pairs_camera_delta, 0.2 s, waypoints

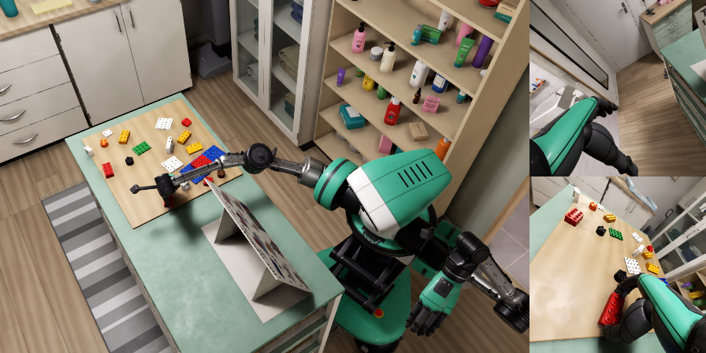R -362 74 1705, -2 64 77, -17 -76 62, 58, tips 15 10 125, 23 83 126, 6 83 125, -10 42 56, -22 41 51. L 407 343 1187, -2 64 77, 66 -58 49, 96, tips 15 12 123, 21 -106 124, 4 -106 125, -13 -107 122, -28 -104 102. Base. Camera 1412, 1 -63 -78

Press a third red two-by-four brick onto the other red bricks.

R: position x=+1 y=-16 z=-19 grip=-15 thumb thumb_x=+2 thumb_y=+34 thumb_z=-7 index index_x=-1 index_y=-18 index_z=-2 middle middle_x=+0 middle_y=-19 middle_z=-4 ring ring_x=+0 ring_y=+0 ring_z=+0 little little_x=+1 little_y=-1 little_z=+1 | L: position x=+0 y=+0 z=+0 rotation rx=+0.1 ry=+0.0 rz=+0.0 thumb thumb_x=+0 thumb_y=+0 thumb_z=+0 | base forward=+0 left=+0 turn_left=+0.0
